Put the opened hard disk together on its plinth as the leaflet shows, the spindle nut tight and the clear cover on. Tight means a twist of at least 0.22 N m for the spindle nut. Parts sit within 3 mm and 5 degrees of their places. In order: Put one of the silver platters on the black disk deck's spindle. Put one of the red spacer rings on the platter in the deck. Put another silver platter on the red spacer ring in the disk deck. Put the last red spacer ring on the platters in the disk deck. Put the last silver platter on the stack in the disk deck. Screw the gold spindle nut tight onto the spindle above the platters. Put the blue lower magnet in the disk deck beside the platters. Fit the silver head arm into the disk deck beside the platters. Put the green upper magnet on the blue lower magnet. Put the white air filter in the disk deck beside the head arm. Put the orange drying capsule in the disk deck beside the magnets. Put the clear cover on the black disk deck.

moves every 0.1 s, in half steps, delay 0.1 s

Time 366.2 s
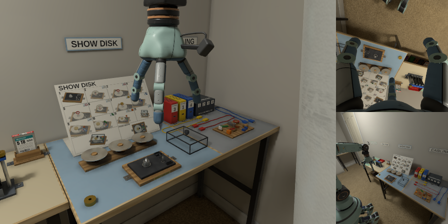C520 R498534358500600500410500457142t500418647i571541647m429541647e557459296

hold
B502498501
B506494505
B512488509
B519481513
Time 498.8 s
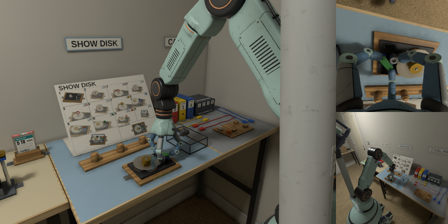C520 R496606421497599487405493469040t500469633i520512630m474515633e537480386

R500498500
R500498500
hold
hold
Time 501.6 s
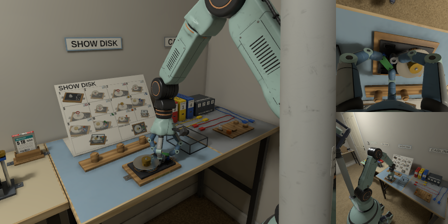C520 R496605420497599487405493469040t500469633i520512631m474515633e537479386

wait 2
R500486500
R500472500500502500500
R500472500501518498500
R500478500502536496500
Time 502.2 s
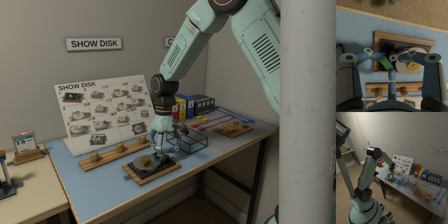C520 R496601420497599487404493471040t500469633i520512631m474515633e538478385

R499482497503556495500
R498484495505570494500
R498486490505576494500
R497490488504578495500
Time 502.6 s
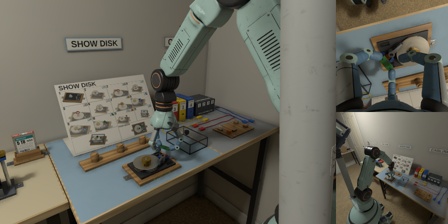C520 R496598420496600491401498516040t500469633i520512631m474515633e540475381

R498494486504580497500
R498496486505580498500
R499496484504580500500
R497496483502580501500
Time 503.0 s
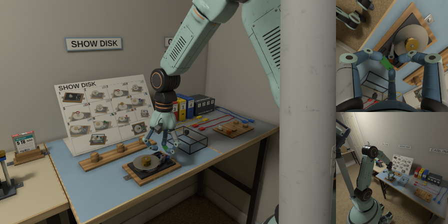C520 R495596417495600498427498569040t500469633i520512631m474515633e542473378

R497498483502580501500
R497500483503580504500
R498502481502580505500
R499504484502580505500
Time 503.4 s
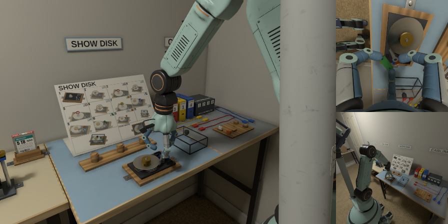C520 R494596413493600503479496598040t500469633i521512631m474515633e544471374

R497506488502574505500
R499510488501564507500
R499522488500542504500
R499534488501522503500
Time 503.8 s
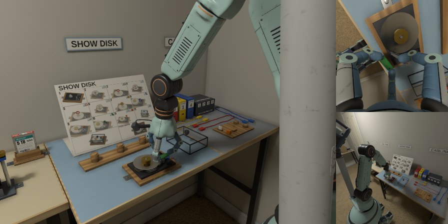C520 R494599410491599508532495595040t500469633i521512631m474515633e543470373

R499536493501510503500
R500530496
R501518498500500500500
hold
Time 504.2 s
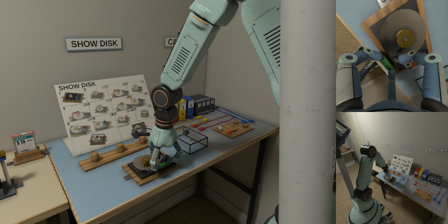C520 R494605409491599509536495593040t500469633i521512631m474515633e540472375

hold
hold
hold
R500506500501500498500
R502512501
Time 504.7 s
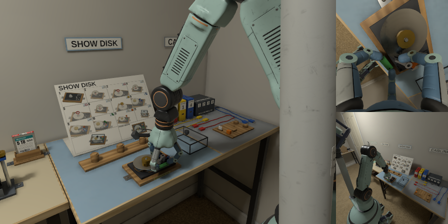C520 R494606409491599509536495593040t500469633i521512631m474515633e540473375

R502510501
R504504500
R505502498
R505500498
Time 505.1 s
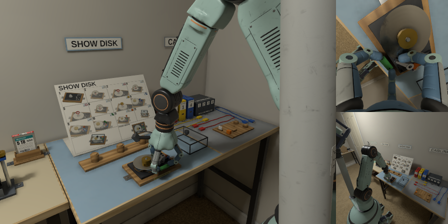C520 R495607409492599509536494593040t500469633i521512631m474515633e539473376

hold
hold
hold
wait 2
R500486500
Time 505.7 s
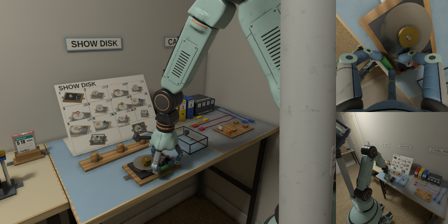C520 R495607409492599509536494593040t500469633i521512631m474515633e539473376

R500472500500498500500
R499470502501486498500
R499474502500472496500
R499476502498454495500
